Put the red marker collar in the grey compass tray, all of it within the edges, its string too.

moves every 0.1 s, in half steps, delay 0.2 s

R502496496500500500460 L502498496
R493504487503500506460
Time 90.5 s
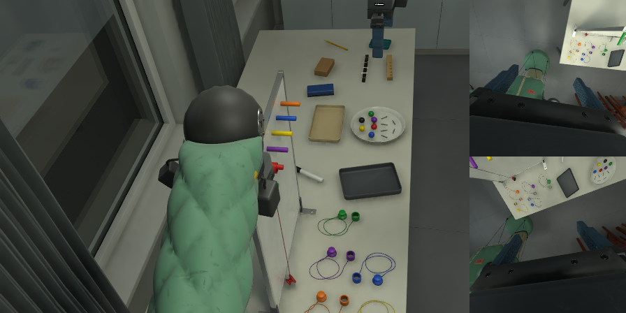C544 R553656484500600500537500593110e660626421 L480641352500600500537500593110e472611227

R477514472503498512460
R459530452506498521500e524550536
R441542435509496531460e533574551
R428550427512496537478e533574547
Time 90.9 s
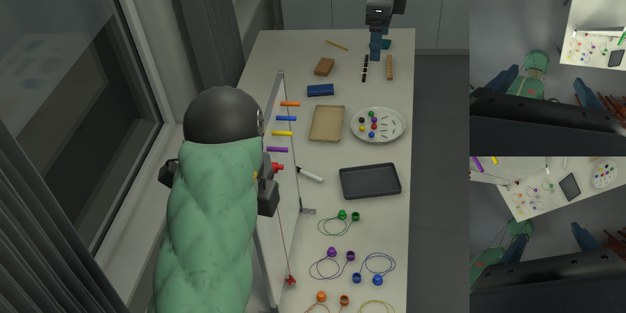C544 R549658481495600502537500593078e662627421 L480641352500600500537500593110e472611227

R424552423512496537500e524558536
R424552423512496537500e517548528
R422550423512494539500e511546529
R420550428512494539500e503542530
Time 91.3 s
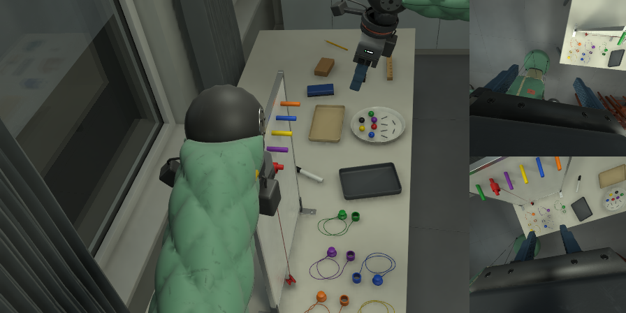C544 R534670467470595510534501594047e670640429 L480641352500600500537500593110e472611228

R421552431512494539500e495536531
R419554436512496537500e487526529
R418554440512496539500e476514526
R416554448510496537500
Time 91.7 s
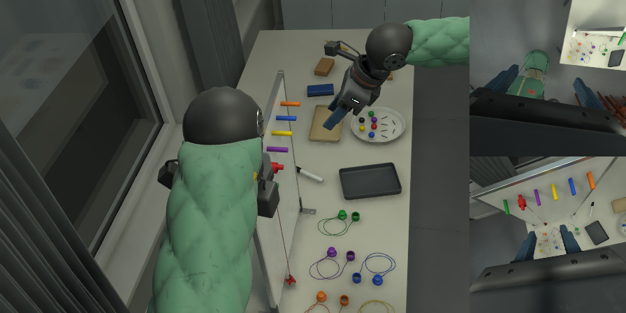C544 R517681453446582517530501595047e672648433 L480641352500600500537500593110e472611227

R415554456510494537500
R427546469509494531500
R446532483508496523500
R471516493503498514500
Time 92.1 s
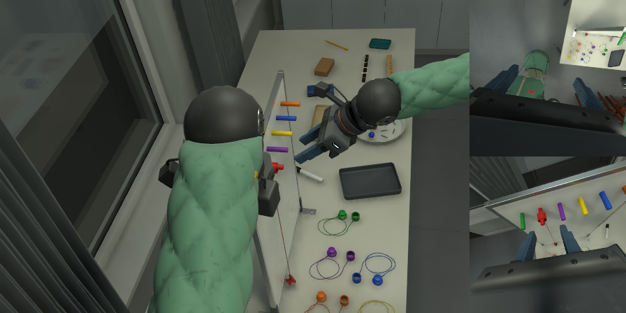C544 R499693444426564521527501596047e666648437 L480641352500600500537500593110e472611228

hold
hold
L504496496
hold
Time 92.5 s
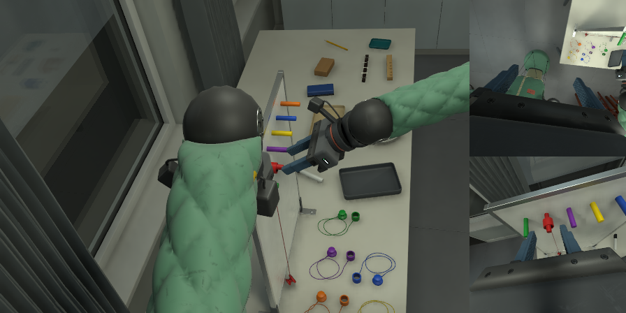C544 R493697443421558521526501597047e662649441 L480641352500600500537500593110e472611228

hold
hold
R500496498
R502494498
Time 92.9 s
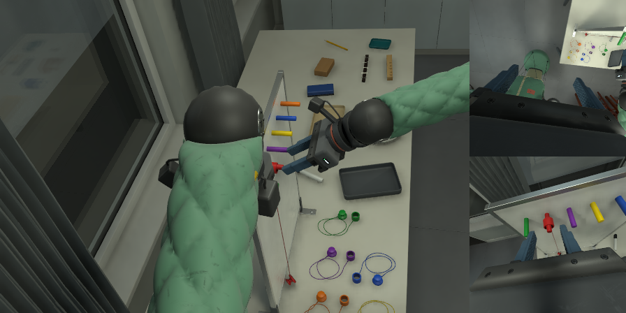C544 R493697443421558521526501597047e662649441 L480641352500600500537500593110e472611228

hold
hold
R502496496502500500500
R498500496
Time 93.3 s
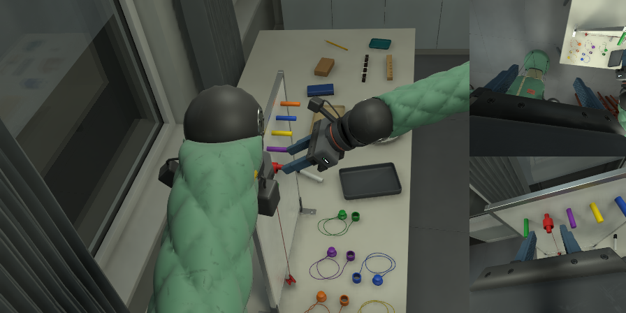C544 R493696443421558521526501597047e662649441 L480641352500600500537500593110e472611228

R486508501e473498515
R474518505e460502524
R465528508e449508531
R461530508e447512533 L502498496
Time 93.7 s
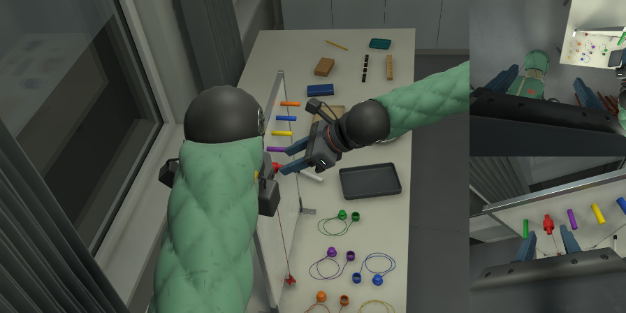C544 R491698443421558521526500597047e660648442 L480641352500600500537500593110e472611228

R469522507502500502500e455510529
R482510502
R494502497
hold
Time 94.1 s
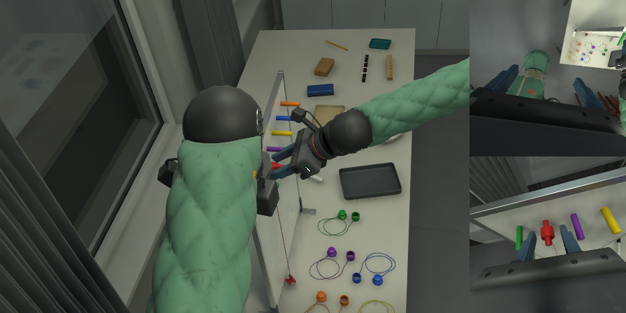C544 R483704446421557522526499597047e651650447 L480641352500600500537500593110e472611228

R502496496
R502496498
hold
hold
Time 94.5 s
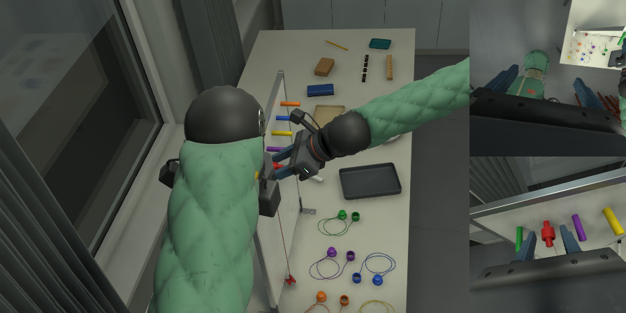C544 R483704445421557522526499597047e650650448 L480641352500600500537500593110e472611227

hold
R504494496
hold
hold
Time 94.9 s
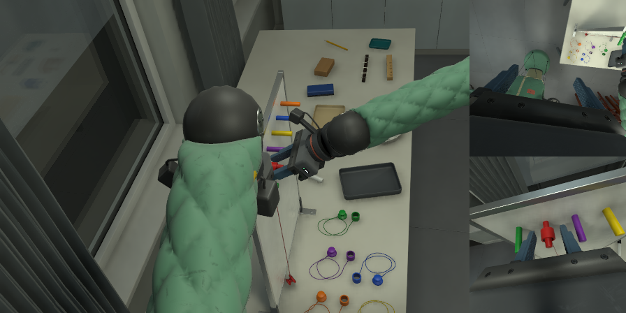C544 R483704446421557522526499597047e650650448 L480641352500600500537500593110e472611227

hold
R502498498500500500460
R502498498500500500460
R502496498500500500460
R502496496500500500462
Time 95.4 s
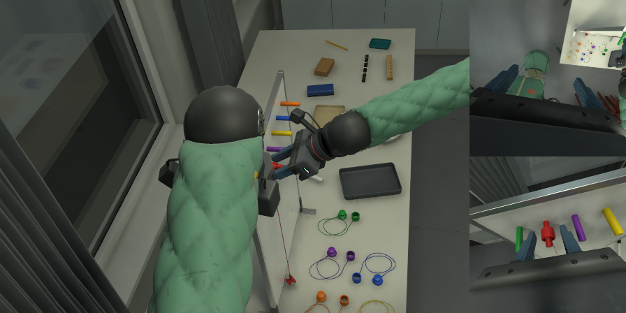C544 R483704446421557522526499597047e650650448 L480641352500600500537500593110e472611227

hold
R510494495
R519492492
R533490489
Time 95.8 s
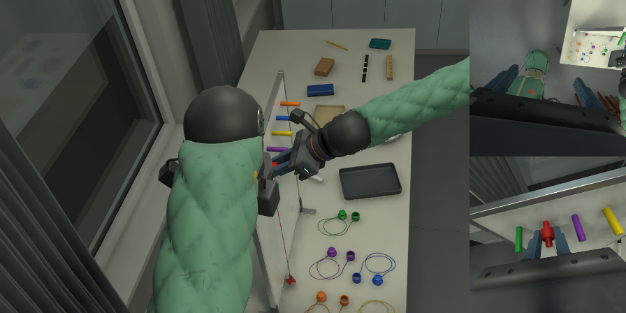C544 R483704446421557522526499597025e650650448 L480641352500600500537500593110e472611227

R541494486
R543496486
R541496486
R533482493500500498500
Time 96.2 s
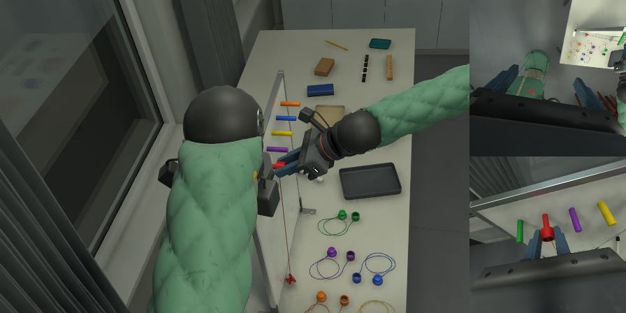C544 R489703444421557522526499597025e657651445 L480641352500600500537500593110e472611227

R523460506499500494500
R518446516497500490500
R520442520497500486500
R535446525496500484500
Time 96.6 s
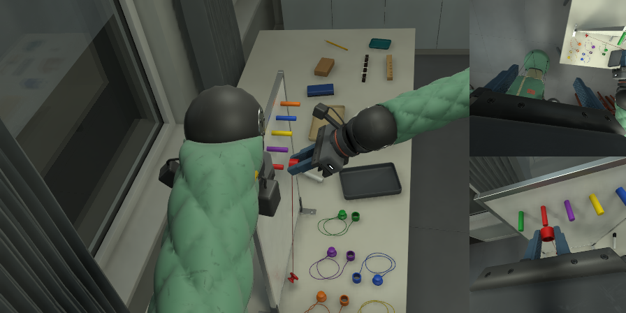C544 R496700444422558522526499597025e663649440 L480641352500600500537500593110e472611227

R553450527496500482500
R571456531496500480500
R584468536496500480500
R591482543496502480500e543528486
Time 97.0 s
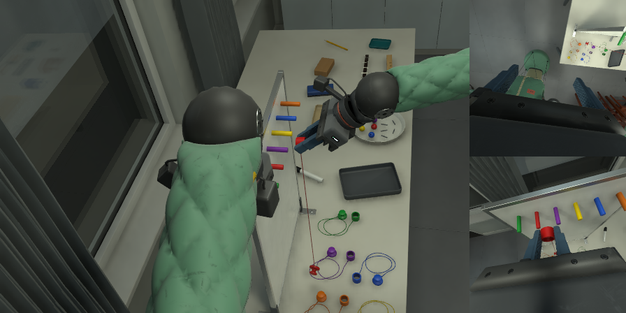C544 R502689449428567520526499597025e669648436 L480641352500600500537500593110e472611228

R592492553496502480500e541524484
R589496566496500480500e533522487
R580500574496500478500e520516494
R571500585496502478500e504508502
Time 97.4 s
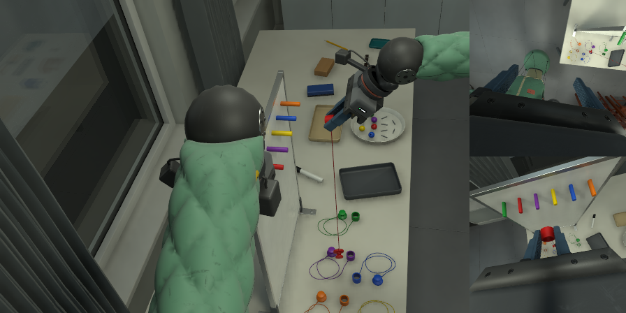C544 R521685458438577517526499597025e679655432 L480641352500600500537500593110e472611227

R564500594496502478500e493504509
R556500599496502480500e481500516
R550500600496502480500e474498523
R550498600496502480500e468496525
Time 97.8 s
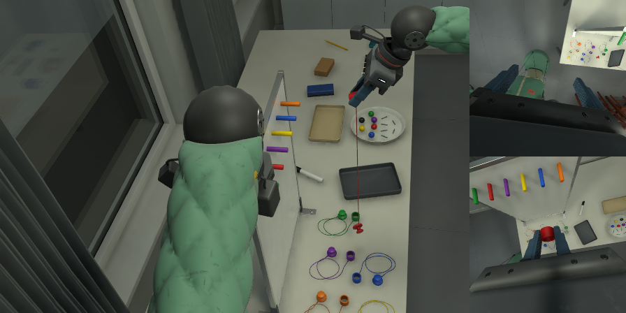C544 R536685476449585513525500597025e683657430 L480641352500600500537500593110e472611228

R550498600498500480500e465496528
R550500600498500480500e461496528
R550502598498502480500e455494531
R547504592496502480500e453494531
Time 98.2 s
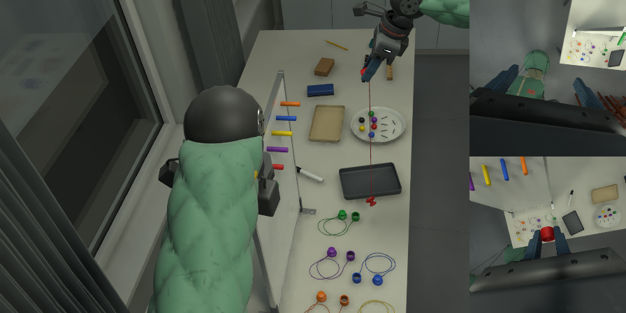C544 R547685497461592510525500597025e679657434 L480641352500600500537500593110e471611227

R543504584498502480500
R535508573498502480500
R529508565498502480500
R526508558498502480500e439488530
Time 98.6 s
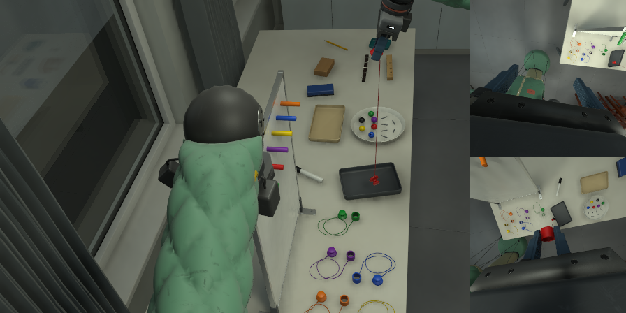C544 R557686517474596506525500597025e672655439 L480641352500600500537500593110e472611227

R521508548496500480500e440486526
R518506540496500480500
R515506535498500482500
R515506527498500484500
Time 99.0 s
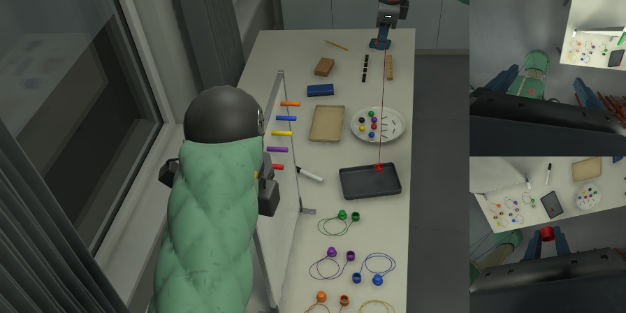C544 R562689529487599503526500597025e662653443 L480641352500600500537500593110e472611227

R514502519499500488500
R511498511
R506496501500500498500
hold
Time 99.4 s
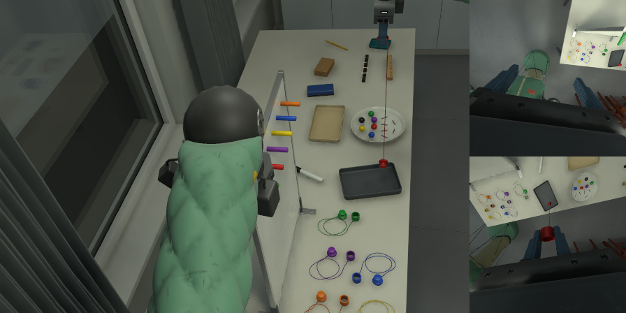C544 R565690536499600501526500597025e655651446 L480641352500600500537500593110e472611227

hold
hold
hold
R502496498
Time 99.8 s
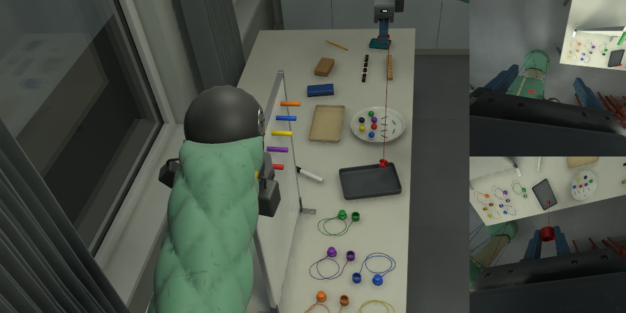C544 R565690537500600500525500597025e654651446 L480641352500600500537500593110e472611227

hold
hold
R500516496500502500500
R498534496500502498500
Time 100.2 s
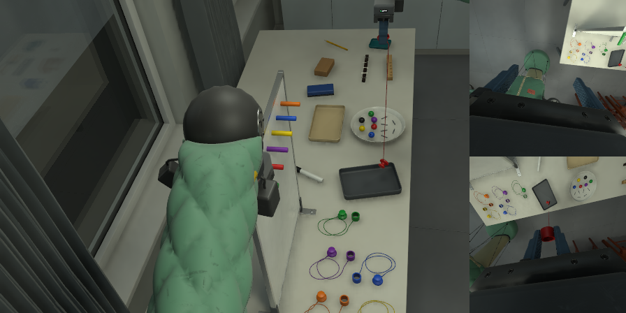C544 R565690537500600500526500597025e654651446 L480641352500600500537500593110e472611227

R498546496e488518517
R500546496e491518515
R502542496e495520515
R502532496e493520515
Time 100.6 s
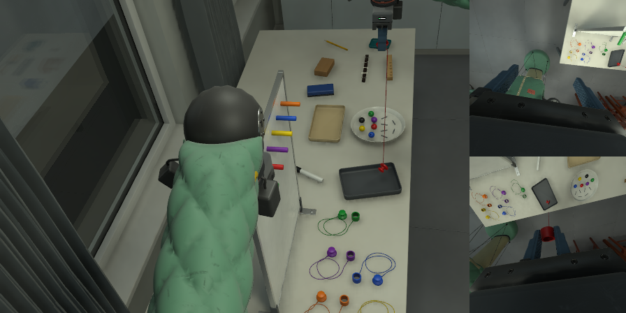C544 R565697537500600500526500596025e654653447 L480641352500600500537500593110e472611227

R502524496e491518515
R504518496e491516513
R502516496e489514513
R500516496
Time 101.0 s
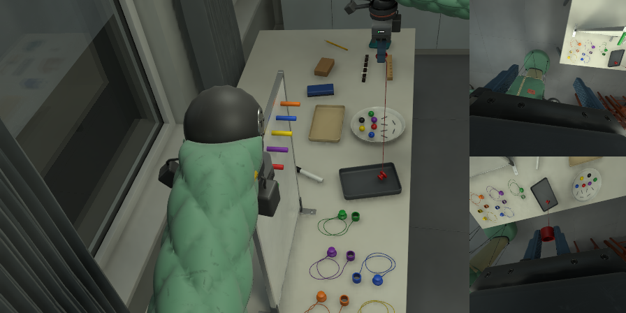C544 R564705537500600500526500596025e656655448 L480641352500600500537500593110e472611227

R496516496
R490518497
R480524496
R469530495
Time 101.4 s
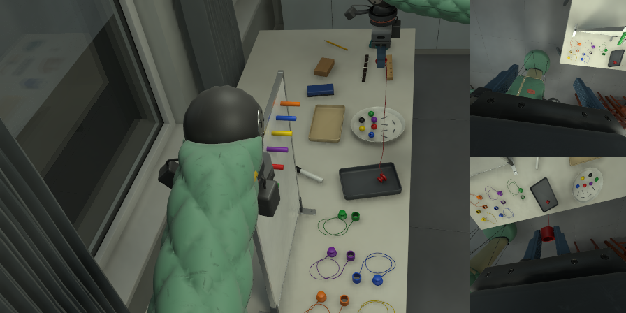C544 R564709537500600500526500596025e656657449 L480641352500600500537500593110e472611227

R459540496
R453548497e459526532
R451560495e457530532
R453564495e459536532
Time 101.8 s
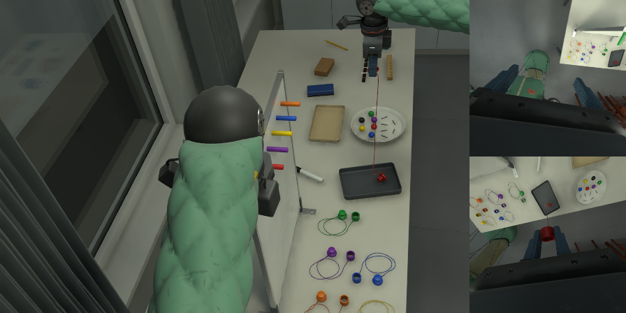C544 R558717537501600500526500596025e653660452 L480641352500600500537500593110e472611227

R463572496e465542532
R474576497e473542529
R487582495e480544526
R499582494e488546523
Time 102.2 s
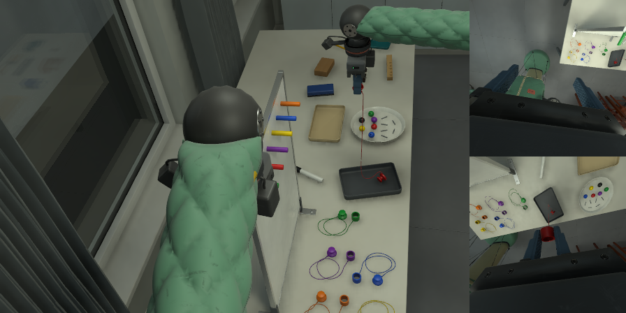C544 R548731537501600500526500596025e647665457 L480641352500600500537500593110e472611227

R514578497e498542516
R528580497e501538514
R540578496e507532509
R546578497e509524505
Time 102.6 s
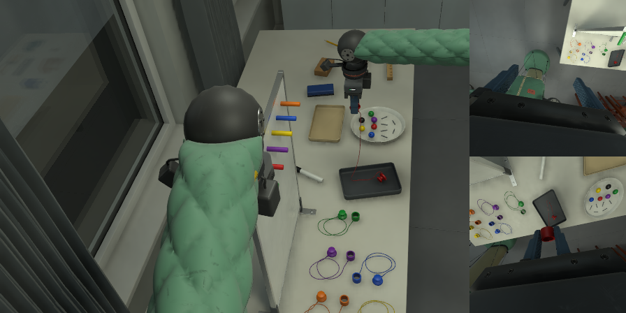C544 R547750537501600500526500596025e646672460 L480641352500600500537500593110e472611227

R548580497e507524505
R544580498e501528510
R534580497
R520578498
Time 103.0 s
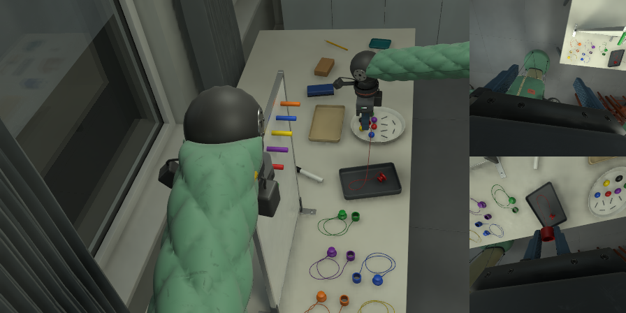C544 R556767537500600500526500596025e650674460 L480641352500600500537500593110e472611227

R504582498
R488580497
R471580495
R459580496
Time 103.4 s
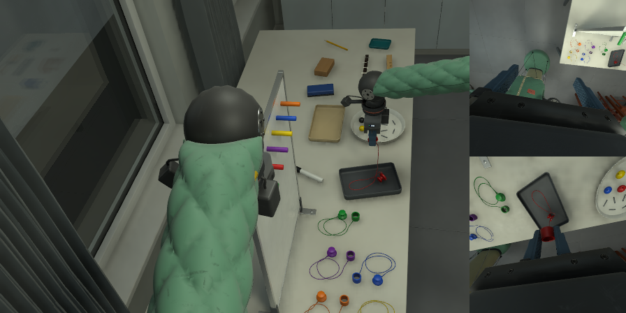C544 R560785537500600500526500596025e650680462 L480641352500600500537500593110e472611227

R453580495
R453576497
R457572494
R463566496
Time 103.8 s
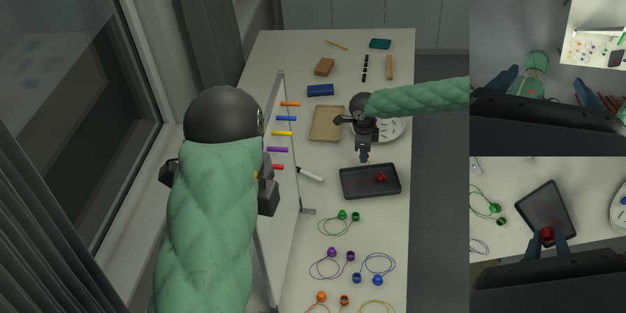C544 R552803537501600500526500596025e646698467 L480641352500600500537500593110e472611227

R474560497
R481554496
R492544497
R496536496
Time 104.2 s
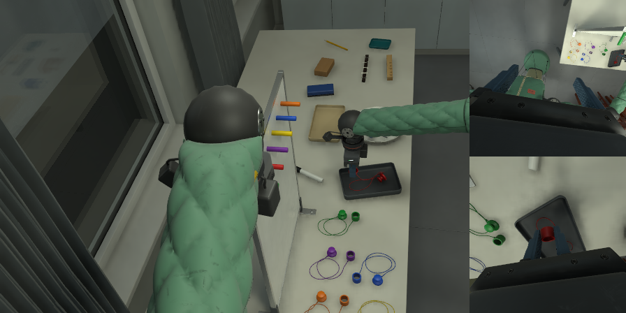C544 R544819537501600500526500596025e643720470 L480641352500600500537500593110e472611227

R500522498
R502514498
hold
hold
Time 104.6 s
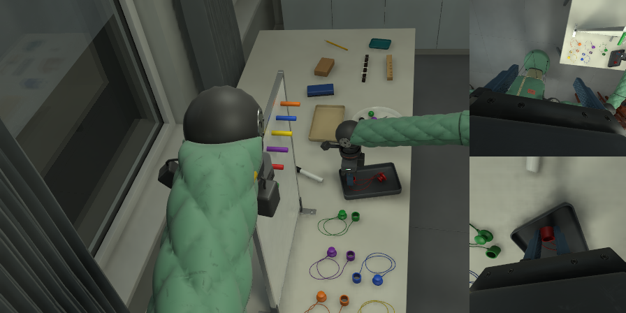C544 R542827537501600500526500596025e642729470 L480641352500600500537500593110e472611227

hold
hold
hold
hold
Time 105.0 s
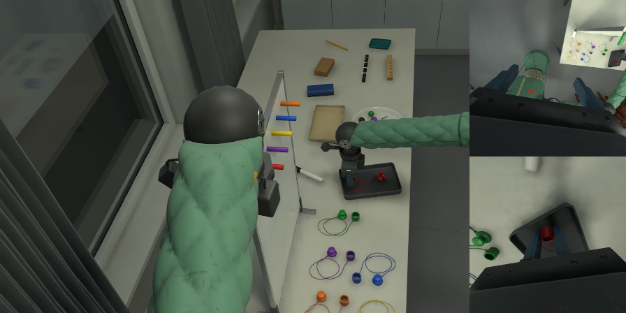C544 R542828537501600500526500596025e641730470 L480641352500600500537500593110e472611227

hold
hold
hold
hold
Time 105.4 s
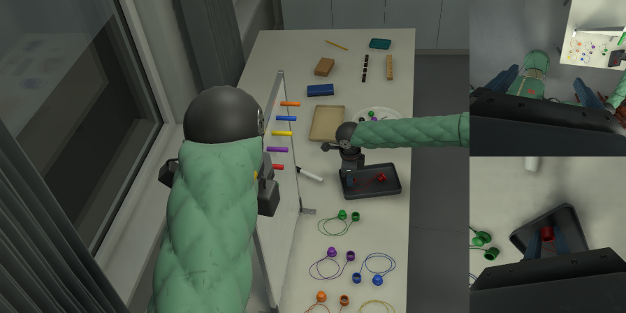C544 R542828537501600500526500596025e641730470 L480641352500600500537500593110e472611227

R502498498500500500523
hold
hold
hold
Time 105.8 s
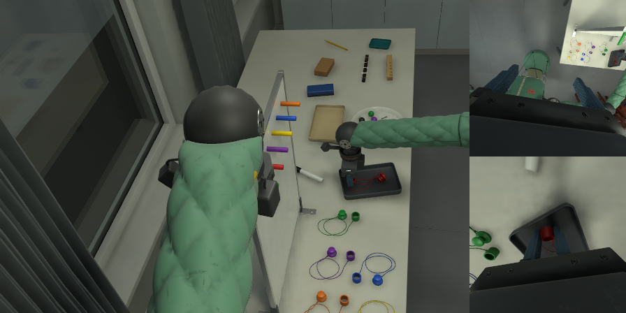C544 R542828537501600500526500596025e641730470 L480641352500600500537500593110e472611227

hold
hold
R504488498
R504476498
